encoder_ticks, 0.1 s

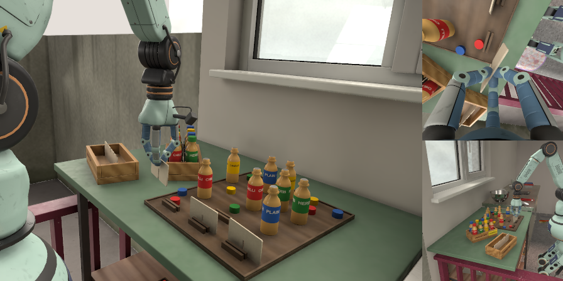R joints -16 13 126 -4 33 -143, 349 106 133, 0 0 -100, -96 29 0, 0, tips 0 -8 146, 5 4 145, -6 5 145. Torso joints 272. Base. Camera -105 -475 382, 71 65 -26, 68 -73 6
1861,2200,3479,1998,2425,421,0,0,-8,146,5,4,145,-6,5,145,272,0,0,2048

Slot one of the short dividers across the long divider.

1803,2201,3432,1990,2474,588,15,0,12,133,-16,-10,128,14,-9,129,272,0,0,2048
